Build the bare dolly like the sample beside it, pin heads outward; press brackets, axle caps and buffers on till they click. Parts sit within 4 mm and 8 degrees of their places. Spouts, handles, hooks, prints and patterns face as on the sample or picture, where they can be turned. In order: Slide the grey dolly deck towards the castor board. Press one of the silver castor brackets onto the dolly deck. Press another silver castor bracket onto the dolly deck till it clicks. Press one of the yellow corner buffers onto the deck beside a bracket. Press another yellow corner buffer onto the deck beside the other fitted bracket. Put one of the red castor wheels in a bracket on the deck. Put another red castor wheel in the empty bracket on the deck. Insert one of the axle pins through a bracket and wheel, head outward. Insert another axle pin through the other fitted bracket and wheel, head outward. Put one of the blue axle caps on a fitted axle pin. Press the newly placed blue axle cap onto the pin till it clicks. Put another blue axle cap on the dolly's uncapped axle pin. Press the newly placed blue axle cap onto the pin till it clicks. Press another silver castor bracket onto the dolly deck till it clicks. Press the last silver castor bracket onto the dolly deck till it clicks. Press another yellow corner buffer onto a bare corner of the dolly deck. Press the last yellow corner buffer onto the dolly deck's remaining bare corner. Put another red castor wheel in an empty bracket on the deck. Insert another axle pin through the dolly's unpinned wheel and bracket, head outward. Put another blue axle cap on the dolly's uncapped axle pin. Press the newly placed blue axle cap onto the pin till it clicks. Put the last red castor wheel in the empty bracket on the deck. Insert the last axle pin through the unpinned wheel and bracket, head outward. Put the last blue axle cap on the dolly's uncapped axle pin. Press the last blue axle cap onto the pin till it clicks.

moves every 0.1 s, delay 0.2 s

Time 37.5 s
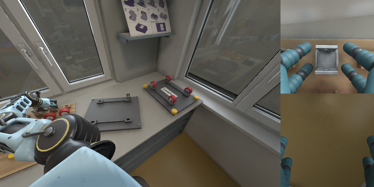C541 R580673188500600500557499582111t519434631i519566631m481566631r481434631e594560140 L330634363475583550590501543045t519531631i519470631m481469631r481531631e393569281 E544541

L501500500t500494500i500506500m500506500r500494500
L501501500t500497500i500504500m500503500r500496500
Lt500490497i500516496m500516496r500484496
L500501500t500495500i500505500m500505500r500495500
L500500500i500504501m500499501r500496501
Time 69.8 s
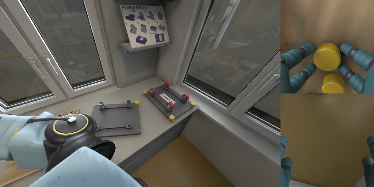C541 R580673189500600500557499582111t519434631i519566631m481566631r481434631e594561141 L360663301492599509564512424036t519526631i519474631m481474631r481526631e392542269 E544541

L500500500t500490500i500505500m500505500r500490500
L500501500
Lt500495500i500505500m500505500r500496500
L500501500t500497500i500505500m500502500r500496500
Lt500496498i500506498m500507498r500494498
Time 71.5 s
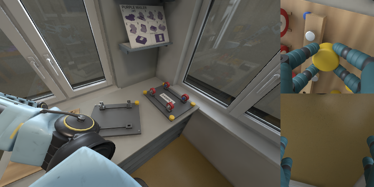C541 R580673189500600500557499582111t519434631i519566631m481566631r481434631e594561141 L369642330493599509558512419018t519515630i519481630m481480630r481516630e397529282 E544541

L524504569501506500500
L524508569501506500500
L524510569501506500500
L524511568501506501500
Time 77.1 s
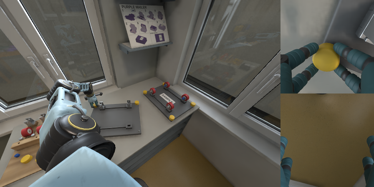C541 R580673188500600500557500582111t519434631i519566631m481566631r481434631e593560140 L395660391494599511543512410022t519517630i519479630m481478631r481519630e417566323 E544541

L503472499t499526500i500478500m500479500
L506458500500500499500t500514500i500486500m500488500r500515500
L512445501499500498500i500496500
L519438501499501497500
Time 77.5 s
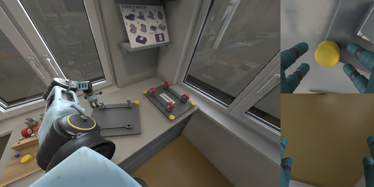C541 R580673188500600500557500582111t519434631i519566631m481566631r481434631e593560140 L395656391494599511543512410064t519540631i519461631m481460631r481538631e414562321 E544541

L531442502499501496500
L544450503498502495500
L558465503497502493500
L568477501497501491500
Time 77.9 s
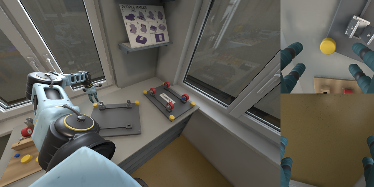C541 R580673188500600500557500582111t519434631i519566631m481566631r481434631e594560140 L401636392497599510542511410071t519544631i519457631m481457631r481543631e408553316 E544541

L575486498497500489500
L577490494496499487500
L577492489496496486500
L575493486496493485500
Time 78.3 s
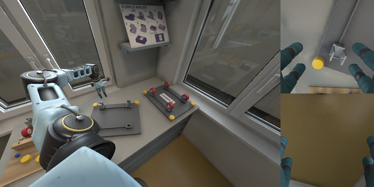C541 R580673188500600500557500582111t519434631i519566631m481566631r481434631e593560140 L424626393506600507542504409071t519544631i519457631m481457631r481543631e408551316 E544541

L568494483496487483500
L555495483495480482500
L529496484495472483500e489493488
L502498487496466485500e483490480
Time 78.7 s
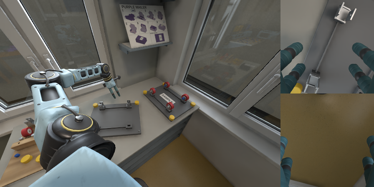C541 R580673188500600500557500582111t519434631i519566631m481566631r481434631e593560140 L450623389522597504549493413071t519544631i519457631m481457631r481543631e410553317 E544541

L470498490498463489500e478483471
L447499492499463494500
L432499492500465498500
L425500491500468500500
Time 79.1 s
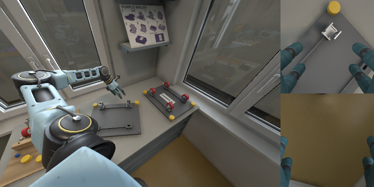C541 R580673188500600500557500582111t519434631i519566631m481566631r481434631e593560140 L455622385536592512575478437071t519544631i519457631m481457631r481543631e405549311 E544541

L423501488500471502500
L423503487501474504500
L424507484501476506500
L425510482501477507500
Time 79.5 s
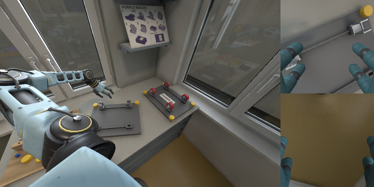C541 R580674188500600500557500582111t519434631i519566631m481566631r481434631e594561140 L429622382530592526593477473071t519544631i519457631m481457631r481543631e399542299 E544541

L426513479501477507500
L427514477502478507500
L428516475502479507500
L430517473502480508500
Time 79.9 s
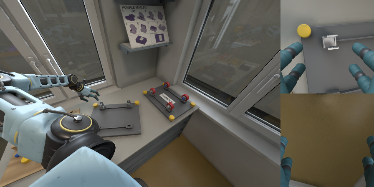C541 R580674188500600500557500582111t519434631i519566631m481566631r481434631e594561140 L402626376515593534599484501071t519544631i519457631m481457631r481543631e396538291 E544541

L432520471502480509500
L436523471502481509500
L444529473502484508500
L454533477501487507500
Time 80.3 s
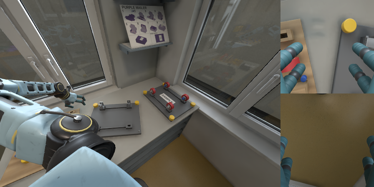C541 R580674188500600500557499582111t519434631i519566631m481566631r481434631e594561141 L377632367498593538596492526071t519544631i519457631m481457631r481543631e395537287 E544541

L468531483501491505500
L480524489500494504500
L491514495
hold
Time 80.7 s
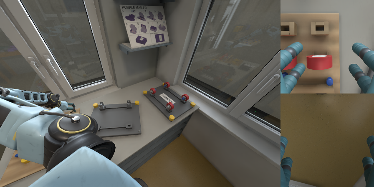C541 R580674188500600500557499582111t519434631i519566631m481566631r481434631e594561140 L358644358484591538590498543071t519544631i519457631m481457631r481543631e394543288 E544541

hold
hold
hold
hold
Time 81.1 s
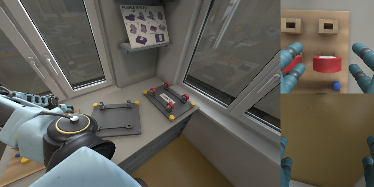C541 R580674188500600500557500582111t519434631i519566631m481566631r481434631e594561140 L356647357482591538590500544071t519544631i519457631m481457631r481543631e394544289 E544541

L501500500
L502500500
hold
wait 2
L500506500
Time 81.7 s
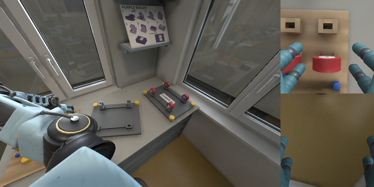C541 R580674188500600500557499582111t519434631i519566631m481566631r481434631e594561141 L356647358481591537590500544071t519544631i519457631m481457631r481543631e394544289 E544541

L499514500501501500500
L499523500
L499527500
L500523500
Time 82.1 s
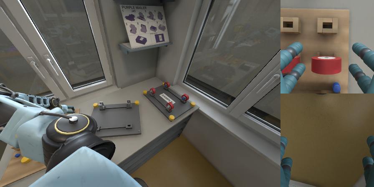C541 R580674188500600500557500582111t519434631i519566631m481566631r481434631e594561141 L356650358482591538590500544071t519544631i519457631m481457631r481543631e394546289 E544541

L500515500
hold
hold
hold
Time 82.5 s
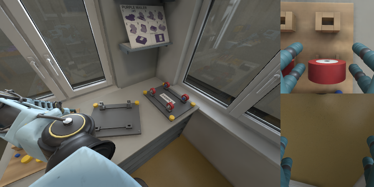C541 R580674188500600500557499582111t519434631i519566631m481566631r481434631e594561140 L356658358482591538590500543071t519544631i519457631m481457631r481543631e394553291 E544541

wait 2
Lm500511500r500490500
Lm500507501r500494501
Lm500511499r500489499
Lm500511499r500489499
Lm500511499r500489499
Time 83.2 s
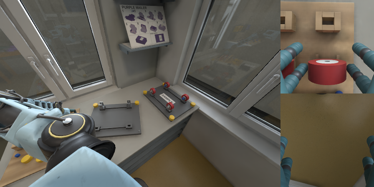C541 R580674188500600500557499582111t519434631i519566631m481566631r481434631e594561141 L356658358482591538590500543071t519544631i519457631m481463631r481537631e394553291 E544541

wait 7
L500500499
hold
hold
L501495500500501500500
L503490501
L510481503498502498500
L521474506497503495500
